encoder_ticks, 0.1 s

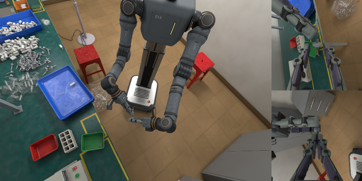R joints 20 0 93 43 -86 -154, 593 -65 286, 35 68 -64, -15 -64 -75, 2. L joints 54 -8 34 45 -89 -156, 631 -36 268, -8 -76 -65, -36 63 -69, 34. Torso joints 833. Camera 826 -48 1038, -46 -2 -89, -23 97 9
2276,2052,3106,2539,1073,291,2,2662,1958,2439,2559,1040,276,34,833

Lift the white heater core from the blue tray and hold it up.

2276,2052,3106,2539,1073,291,0,2661,1957,2439,2558,1043,273,34,833
